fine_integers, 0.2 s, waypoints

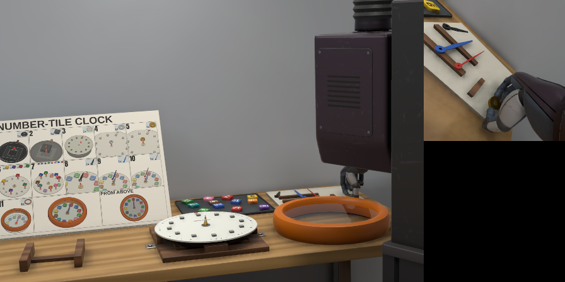R 472 -487 786, 0 0 -100, 87 -50 -1, 13, tips 14 21 91, 14 57 91, 5 37 62, -8 33 55, -18 33 50. Base. Camera -662 994 1276, 74 -65 -17, -67 -74 -4
47248,-48696,78597,-27165,-15671,9,1338,1425,2093,9072,1448,5708,9148,519,3673,6222,-847,3334,5510,-1763,3272,5003,0,0,0

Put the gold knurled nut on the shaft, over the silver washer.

47259,-48676,78582,-27160,-15673,11,974,1425,2293,9072,1448,5208,9148,520,3690,6200,-855,3332,5506,-1818,3282,4943,3,1,0
